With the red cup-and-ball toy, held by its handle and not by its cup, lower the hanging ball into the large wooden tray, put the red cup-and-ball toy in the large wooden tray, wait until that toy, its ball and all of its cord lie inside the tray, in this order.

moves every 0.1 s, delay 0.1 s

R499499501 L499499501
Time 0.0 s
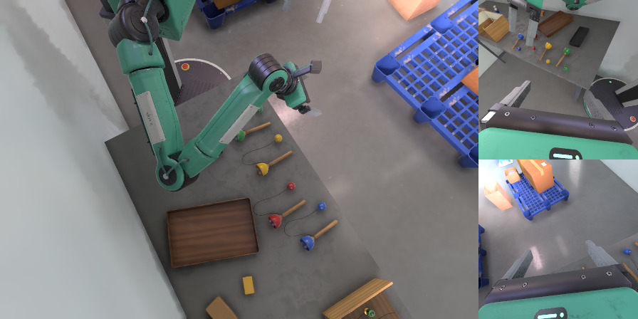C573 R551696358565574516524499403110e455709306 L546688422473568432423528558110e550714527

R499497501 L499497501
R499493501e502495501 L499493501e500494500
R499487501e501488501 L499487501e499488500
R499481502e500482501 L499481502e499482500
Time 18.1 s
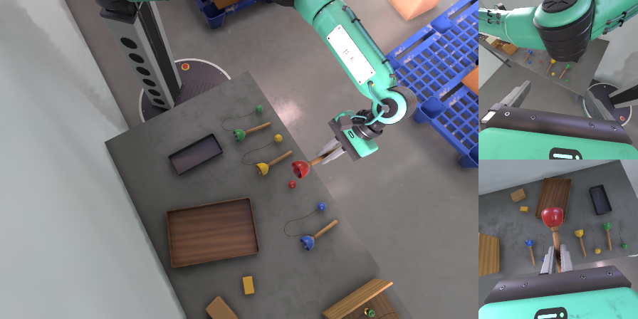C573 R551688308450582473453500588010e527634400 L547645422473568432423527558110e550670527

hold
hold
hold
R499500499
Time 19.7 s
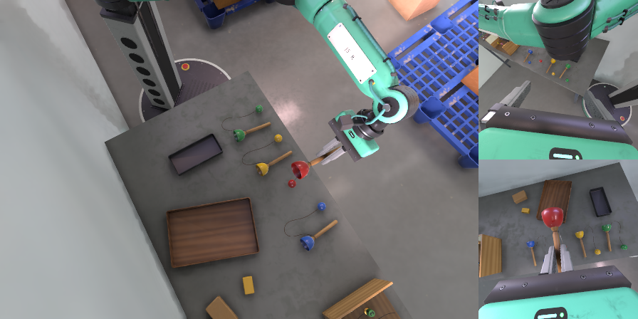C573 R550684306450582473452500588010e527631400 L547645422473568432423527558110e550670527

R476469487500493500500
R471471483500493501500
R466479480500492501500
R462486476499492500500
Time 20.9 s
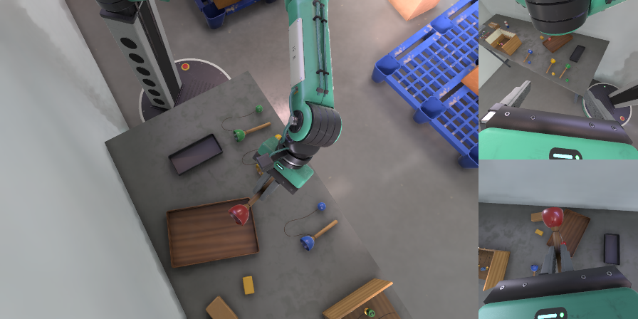C573 R508670280460582459428500569010e527619396 L546645422473568432423527558110e551670526

R481518491499493500500
R486516494500494500500
R491512497500495500500
R496508500500496500500
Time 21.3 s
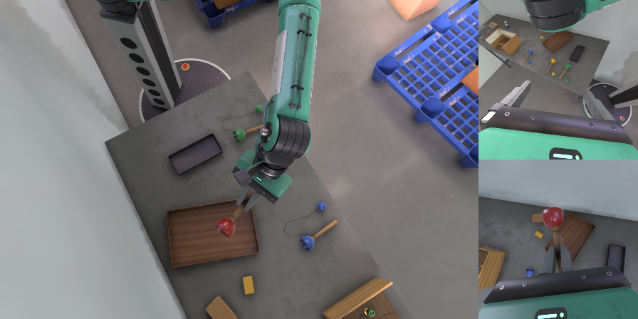C573 R500677276465582455421500561010e527620393 L546645422473568432423527558110e551670527

R498503501
hold
hold
R499499500
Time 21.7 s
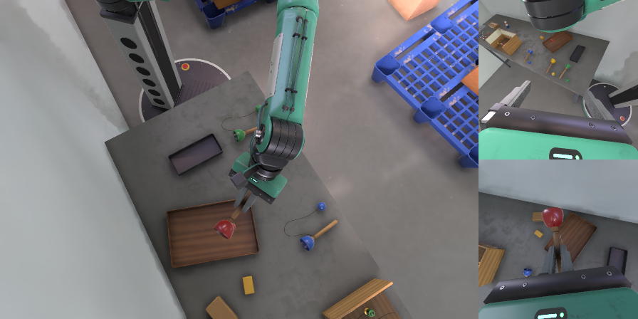C573 R499680276466582453419500558010e527620393 L546645422473568432423527558110e551670527

hold
hold
hold
hold
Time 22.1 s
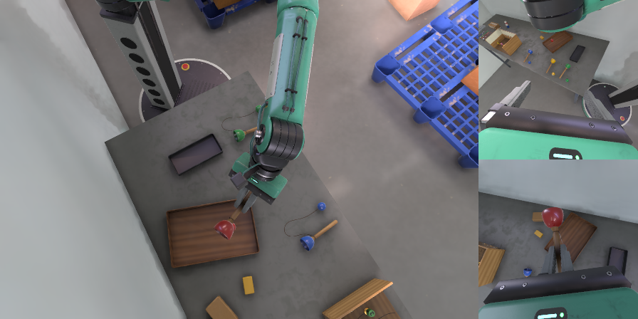C573 R499680276466582454419500558010e527620393 L546645422473568432423527558110e551670527

hold
R499505501
R499511501
R499519500
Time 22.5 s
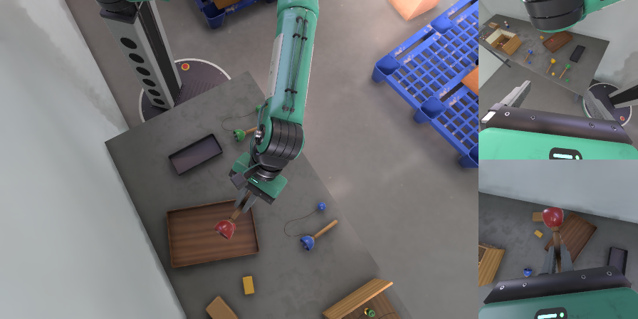C573 R499681276466582454419500558010e527621393 L546645422473568432423527558110e551670527

R499523500
R498527500e501515497
R498529500e501513496
R494533500e500517494 Le499501499
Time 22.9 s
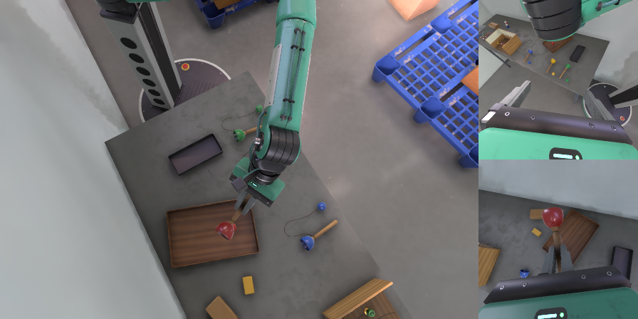C573 R500690275466582454419500558010e527626392 L547645422473568432423527558110e550670527

R490537499
R484536497
R478537495
R473537494
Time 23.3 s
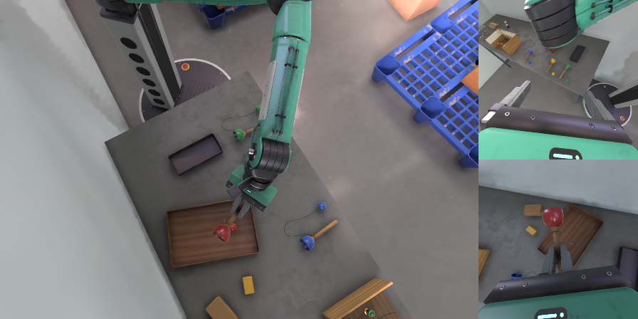C573 R496705275466582454419500559010e527633389 L547645422473568432423527558110e550670527

R470537494e496518479
R468537494e495517477
R468536494
R469537494
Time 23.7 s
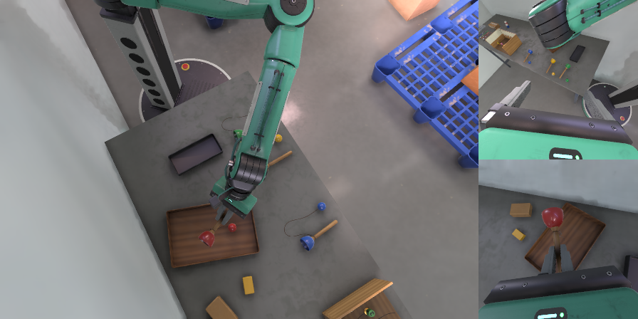C573 R484721272466582454419500559010e525640381 L546645422473568432423527558110e550670527

R470537494
R472537495e491524481
R476536496e490524482
R483534497e489530490
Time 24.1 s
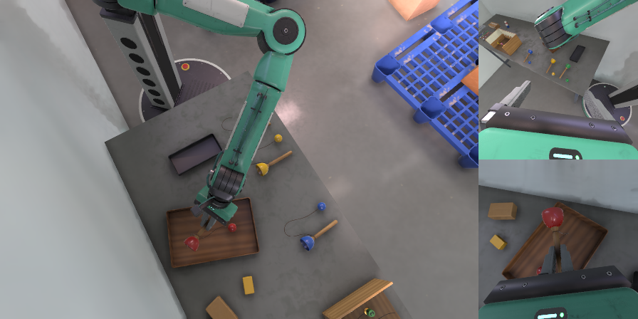C573 R472737269466582454419500558010e522650372 L546645422473568432423527558110e550670527

R488532498e488538500
R493526500e489533503
R497519501
R499512501
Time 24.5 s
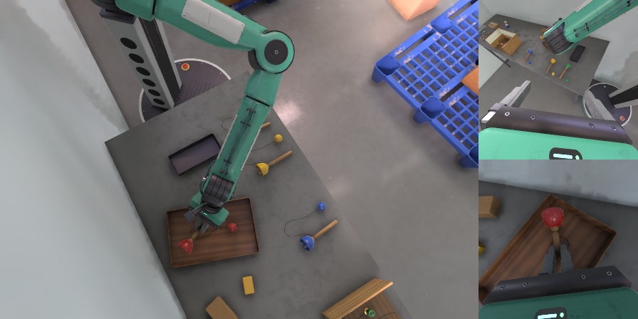C573 R466751268466582454419500559010e517663370 L546645422473568432423527558110e550670527

R499508501
R499504501
hold
R499500501
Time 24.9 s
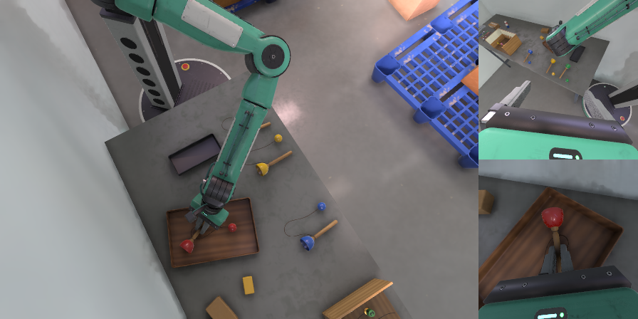C573 R466755268466582454419500558010e516666370 L546645422473568432423527558110e550670527

hold
hold
R499500501500500500523
hold
hold
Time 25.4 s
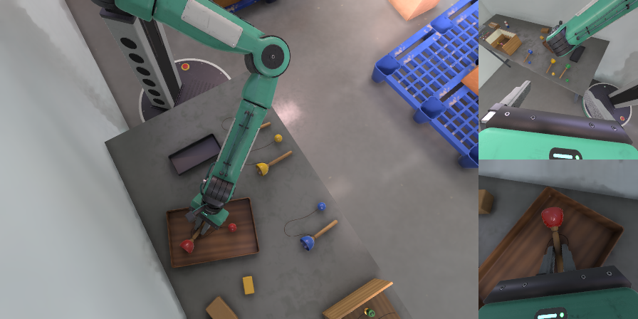C573 R466755268466582453419500559027e516666370 L546645422473568432423527558110e550670527

hold
R500495502
R502489504
R504480507500500500508
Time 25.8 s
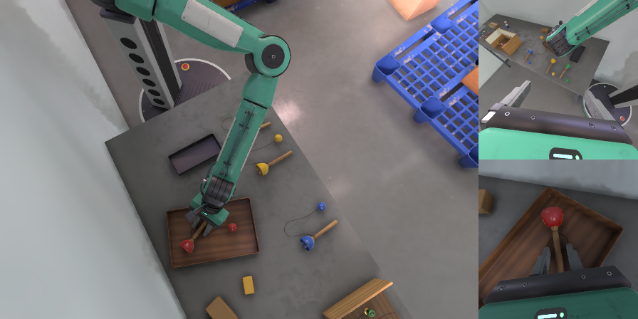C573 R467755268466582453419500558033e516666370 L546645422473568432423527558110e550670527

R505470511e511478511
R508460514500500500533e514471515
R510453516e515466519
R510450517500500500538
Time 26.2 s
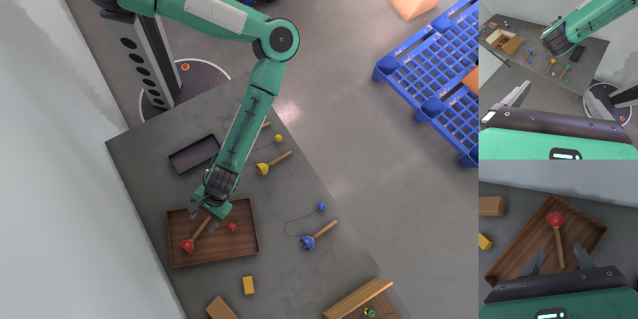C573 R470741273467582453419500558069e520658375 L546645422473568432423527558110e550670527

R510449517
R509455516500500500520
R507463513e506474517
R505474509
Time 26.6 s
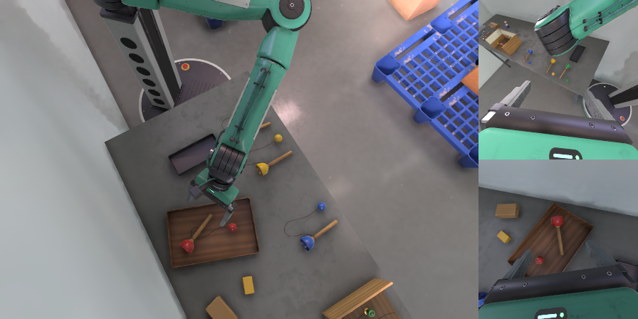C573 R475722280467582453419500558110e525645385 L546645422473568432423527558110e550670526

R502485505
R500493503
hold
hold
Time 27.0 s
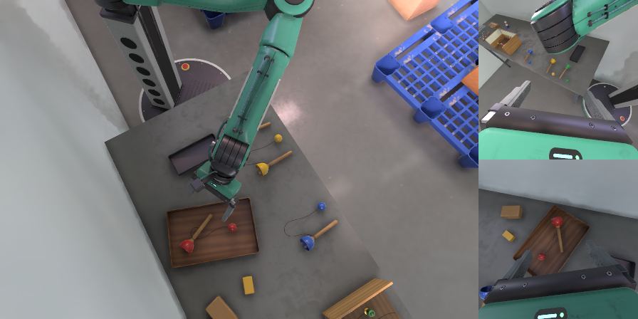C573 R476716282467582453419500558110e526639388 L546645422473568432423527558110e550670527

hold
hold
hold
hold
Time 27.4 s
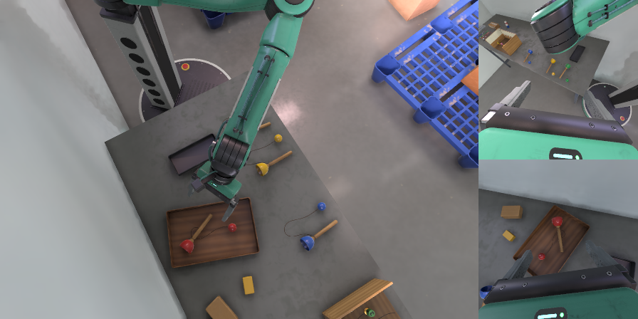C573 R476716282467582453419500558110e526639388 L546645422473568432423527558110e550670527

hold
hold
hold
hold
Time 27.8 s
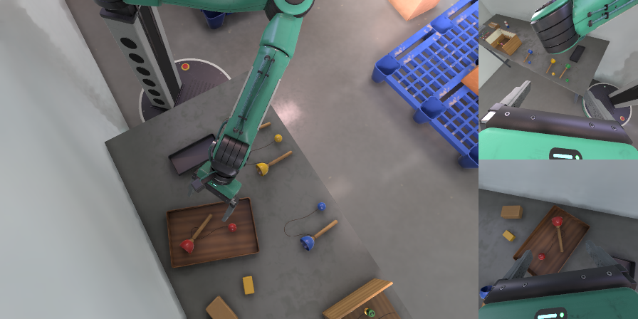C573 R476716281467582453419500558110e526639388 L546645422473568432423527558110e550670527

hold
hold
hold
hold
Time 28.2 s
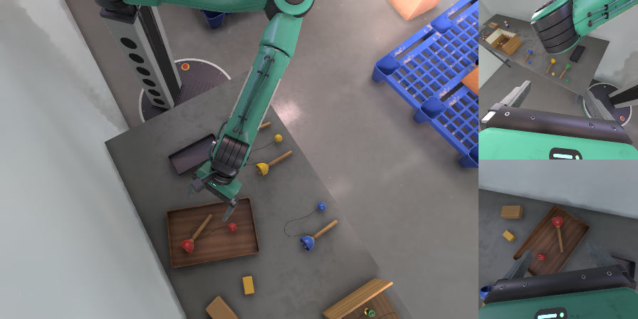C573 R476716281467582453419500558110e526639388 L546645422473568432423527558110e550670527

hold
hold
hold
hold
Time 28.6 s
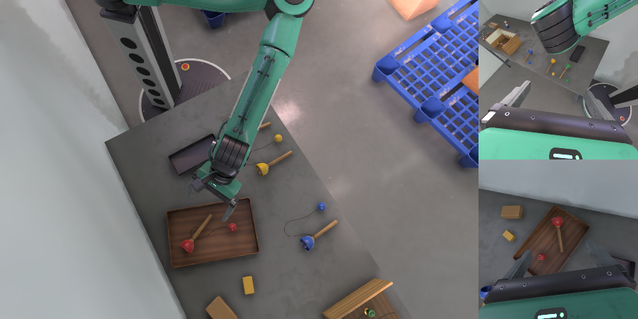C573 R476716281467582453419500558110e526639388 L546645422473568432423527558110e550670527

hold
hold
hold
hold
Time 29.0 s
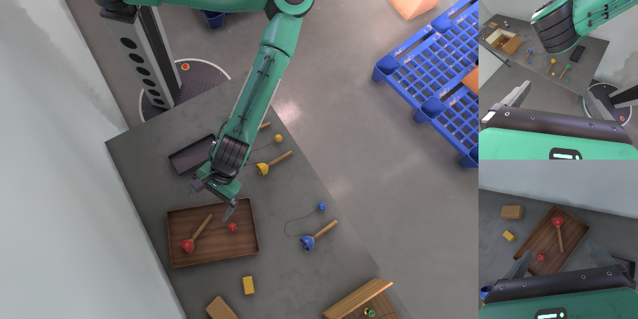C573 R476716281467582453419500558110e526639388 L546645422473568432423527558110e550670527

hold
hold
hold
hold
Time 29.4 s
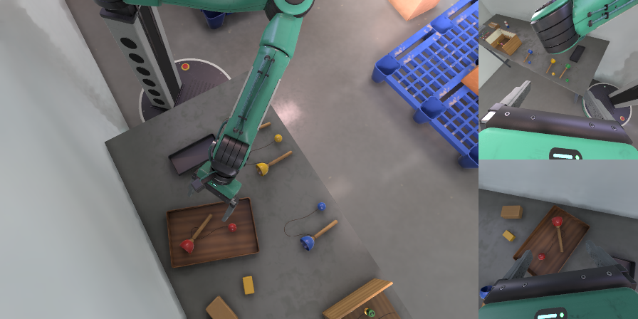C573 R476716281467582453419500558110e526639388 L546645422473568432423527558110e550670527

done
